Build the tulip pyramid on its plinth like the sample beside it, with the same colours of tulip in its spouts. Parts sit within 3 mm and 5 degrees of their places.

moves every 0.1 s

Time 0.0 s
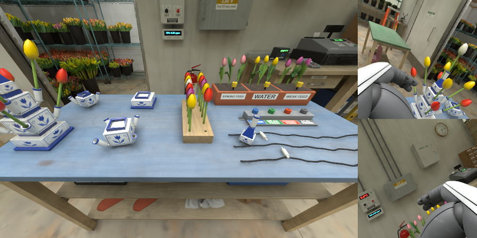C537 R554482276442522578573472562096t515488623i521606624m504606625e624520221 L415504264512540591599498488096t515512623i521394624m504394625e379524196 E518536

hold
R500499500 L500499500
R500496499e499497501 L500497499e502498495
R500493499e499495501 L500493499e503494490
R499489498e498492499 L499489498e504490487
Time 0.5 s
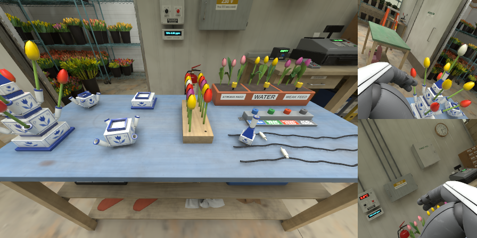C537 R554482277442522578573472562096t515488623i521606624m504606625e623520222 L415504264512540591599498488096t515512623i521394624m504394625e380525195 E518536

R499486498e498489498 L499487498e505487484
R499483499e498487496 L499483497501500500500e506485482
R500480499501500500500e498484495 L498479493502500499500e503485483
R500478499e497483496 L496475488503500499500e500485486
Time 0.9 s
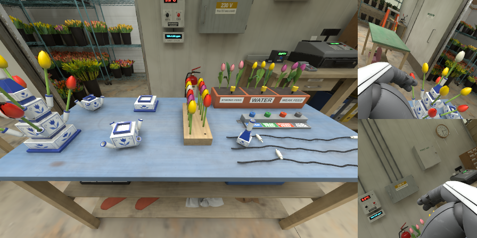C537 R555482280441521578573472562096t515488623i521606624m504606625e624521224 L416504266512538592599498488096t515512623i521394624m504394625e383526192 E518536

R500475499e496480497 L495472485504500499500e498485488
R500475500e496479496 L495473484504500499500e497485489
R500476500e496479495 L495474485503500499500e497484490
R500478500e497481494 L496476487503500499500e497485490
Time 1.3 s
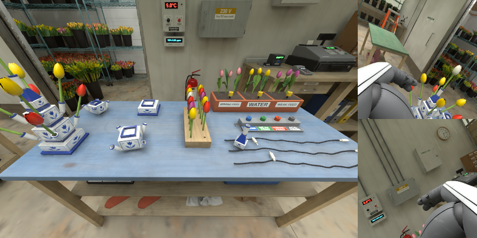C537 R556481284442521578573472562096t515488623i521606624m504606625e623521227 L415502265512534593599497488096t515512623i521394624m504394625e383528191 E518536

R500479500e497482494 L497478488503500499500e497485491
R500480500e497482495 L497478489503500499500e497485491
R500481500e498483494 L496479489502500499500e497485491
R500480500e498482494 L496479489502500499500e497485491
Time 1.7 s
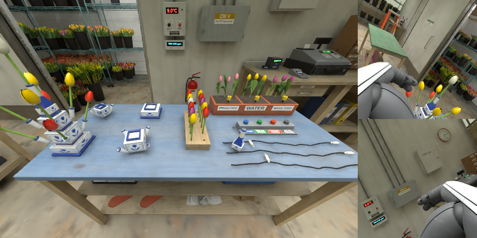C537 R557481289441521578573472562096t515488623i521606624m504606625e624524230 L415501264513529595599496488096t515512623i521394624m504394625e384532193 E518536

R500480500e498482494 L497479489502500499500e497485492
R500481500e498483495 L497480490503500500500e497486492
R500480500e498482495 L497478490503500500500e497485492
R500479500e498481495 L496478490502500499500e497484492
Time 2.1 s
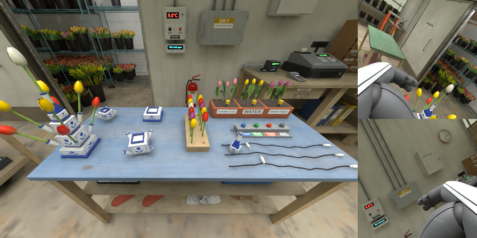C537 R559482293441521578573472562096t515488623i521606624m504606625e624524231 L415501264513526596599496488096t515512623i521394624m504394625e383533193 E518536

R500480500e498482495 L497479490502500499500e497484492
R500479500e498481495 L497478490502500499500e498484492
R500481500e498482495 L497479490502500499500e498485493
R500481500e498483496 L497480491502500499500e498485493
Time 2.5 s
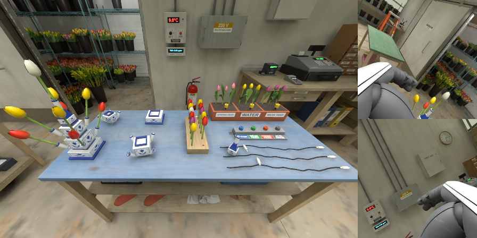C537 R560482297441521578573472562096t515488623i521606624m504606625e624525233 L415500264514523596599494487096t515512623i521394624m504394625e384535193 E518536

R500479501e497481497 L497478491502500500500e498484493
R500480501e498482496 L497480491502500500500e498484494
R500480500e498481496 L497479491502500499500e498484494
R501481500e498482496 L498480492502500499500e498484494
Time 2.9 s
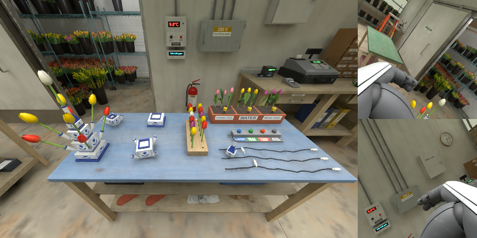C537 R561482301441521578573472562096t515488623i521606624m504606625e625527235 L415500263514520597599494487096t515512623i521394624m504394625e384538194 E518536

R500479500e498481497 L498479492502500500500e498483494
R500479500e498480496 L497479492502500500500e498483494
R500479500e498479495 L497477492502500499500e498482494
R501480501e498480496 L498478492e498482495
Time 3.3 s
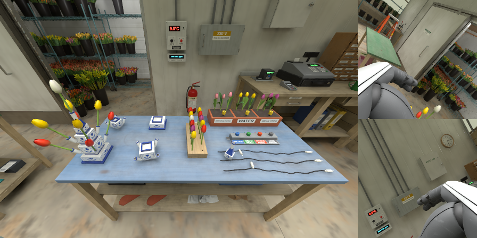C537 R562483304441521578573472562096t515488623i521606624m504606625e625528237 L415500263514517598599493487096t515512623i521394624m504394625e384540195 E518536

R501481501e498482498 L498480493501500500500e499484495
R500482501e498482498 L498481494502500500500e499485495
R500478500e498479498 L497478493502500499500e498482495
R500478500e498478497 L498477493e498480495
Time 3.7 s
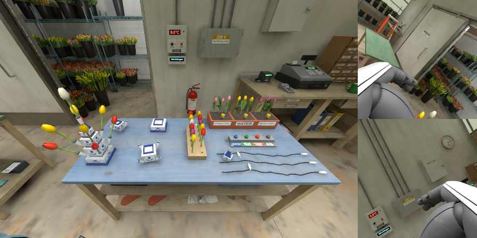C537 R563483307442521578573472562096t515488623i521606624m504606625e625529238 L415500263514514598599493487096t515512623i521394624m504394625e384542196 E518536

R500479500e498480497 L498478494501500500500e499481495
R501481501e498481498 L498480495502500500500e499483496
R500478501e498479498 L498478494e498481496
R500476500e498477498 L498476494501500499500e499479496
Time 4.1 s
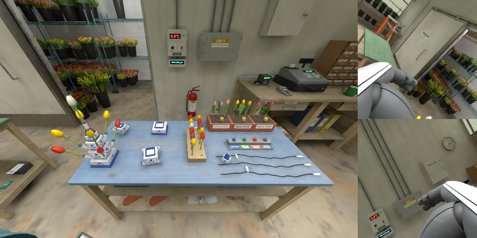C537 R564483309441521578573472562096t515488623i521606624m504606625e625529239 L415500263514513598599493487096t515512623i521394624m504394625e384542196 E518536

R500480500e498480499 L498478494501500499500e499481496
R500481501499500500500e498481499 L499480495e498483496
R500480501e498480499 L499479496501500500500e499482496
R500480501e499481498 L499480496e499482497
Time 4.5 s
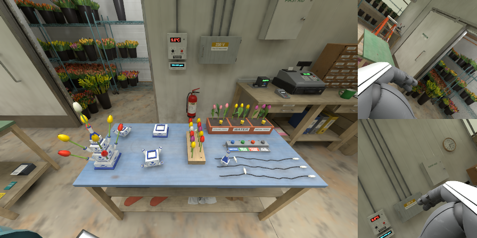C537 R565483312442522578573472562096t515488623i521606624m504606625e624529241 L415499262514511598599492486096t515512623i521394624m504394625e385543196 E518536

R500482500e499484499 L499482496501500500500e499484498
R500484500e499485499 L499484497e499485498
R500486500e500485498 L499485498501500500500e498486499
R500489500e501487497 L499488498e498488500
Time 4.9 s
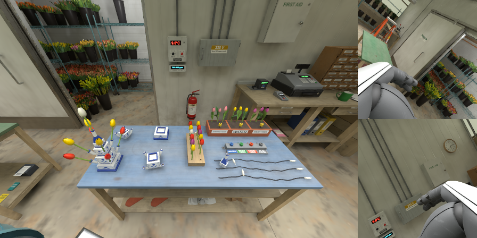C537 R565484314441522578573472562096t515488623i521606624m504606625e625531242 L415500262514510598599493486096t515512623i521394624m504394625e385545197 E518536

R500492500 L499492498e499492500
R501496501 L500495499e501496498
Le499498500
hold
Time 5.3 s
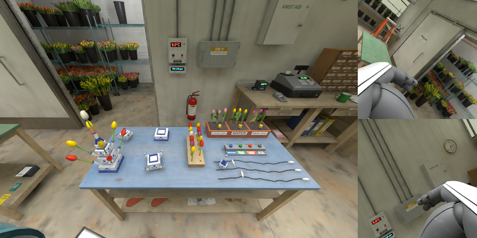C537 R565486314442522578573472562096t515488623i521606624m504606625e625532241 L415501262514510598599493486096t515512623i521394624m504394625e385546197 E518536

hold
hold
hold
B500501498
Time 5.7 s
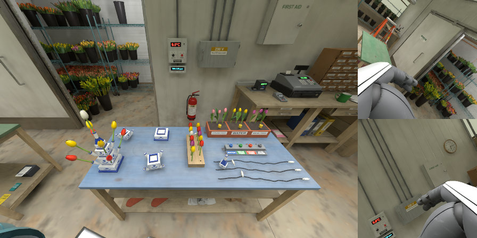C537 R565485314442522578573472562096t515488623i521606624m504606625e625532242 L415501262514510598599493486096t515512623i521394624m504394625e384546198 E518536

B502503492
B505507481
B508511469
B511515459
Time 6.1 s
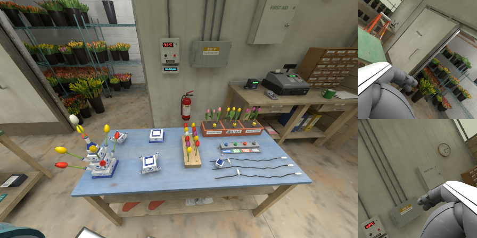C537 R565485314442522578573472562096t515488623i521606624m504606625e625532243 L415501262514510598599493486096t515512623i521394624m504394625e385546195 E518536

B514519450
B516521442
B518523435
B520525430
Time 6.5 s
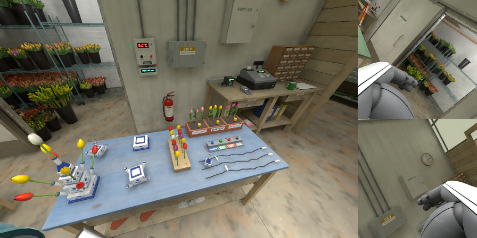C537 R565485314442522578573472562096t515488623i521606624m504606625e625532242 L415501262514510598599493486096t515512623i521394624m504394625e384546198 E518536

B520527426
B521527424
B521527424
B521526426
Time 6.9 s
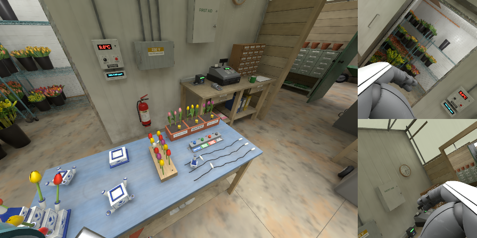C537 R565485314442522578573472562096t515488623i521606624m504606625e626532244 L415501262514510598599493486096t515512623i521394624m504394625e387546193 E518536

R501500501 B519525430
B518523435
B516521441
B514518449
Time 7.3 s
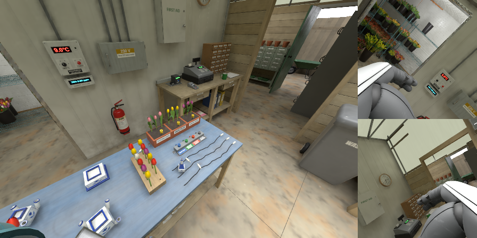C537 R565485314442522578573472562096t515488623i521606624m504606625e625532242 L415501262514510598599493486096t515512623i521394624m504394625e385546198 E518536

B511515458
B508512468
B505508479
B503503490
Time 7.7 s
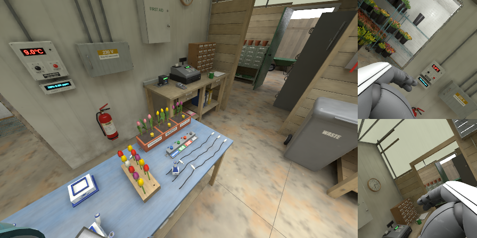C537 R565485314442522578573472562096t515488623i521606624m504606625e625532241 L415501262514510598599493486096t515512623i521394624m504394625e385546197 E518536

hold
hold
hold
hold
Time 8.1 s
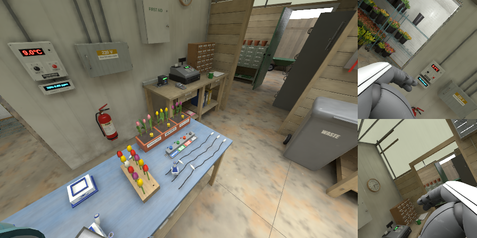C537 R565485314442522578573472562096t515488623i521606624m504606625e625532242 L415501262514510598599493486096t515512623i521394624m504394625e384546198 E518536

hold
hold
hold
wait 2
E504503
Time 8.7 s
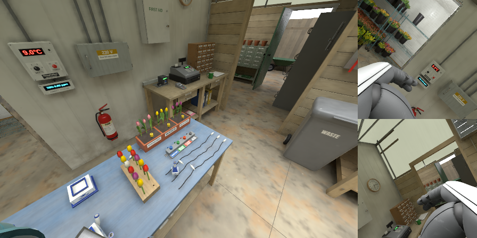C537 R565485314442522578573472562096t515488623i521606624m504606625e625532242 L415501262514510598599493486096t515512623i521394624m504394625e384546198 E518536

E522516
E546534
E563546
E560544
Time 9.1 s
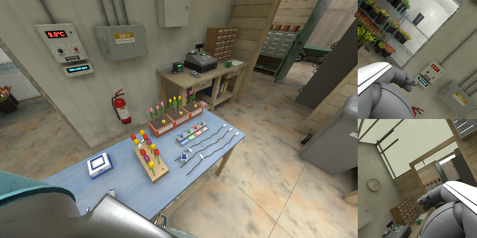C542 R575483307451522584580472553096t515488623i521606624m504606625e626530228 L419499273526510596597493475096t515512623i521394624m504394625e382544212 E524541

E539528
hold
hold
hold
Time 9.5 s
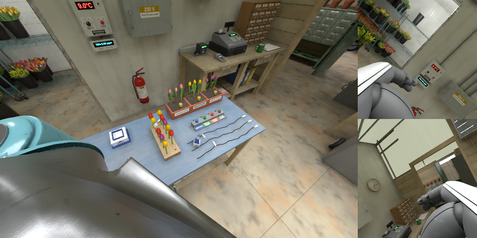C549 R587481294466522592588472539096t515488623i521606624m504606625e624528207 L428496287542510590591493459096t515512623i521394624m504394625e381541233 E534549

hold
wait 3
L501500501500500501500
L502499502498501504500
L504499505497503507500
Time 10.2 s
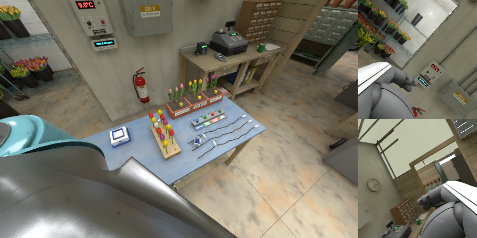C549 R587481294466522592588472539096t515488623i521606624m504606625e624528207 L428496287542512590591494458096t515512623i521394624m504394625e381541234 E534549

L506499507496504510500
L508499510494506514500
L511499512493507517500
L513500514492508520500
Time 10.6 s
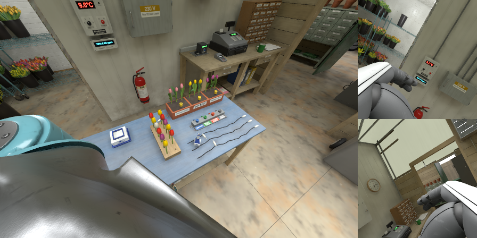C549 R587481294466522592588472539096t515488623i521606624m504606625e624528207 L433496292546530584586510450096t515512623i521394624m504394625e379534238 E534549

L514501516491510523500e495476522
L515502518490512525500e495474528
L516504520489514527500e497473530
L517507522488516529500e498474533
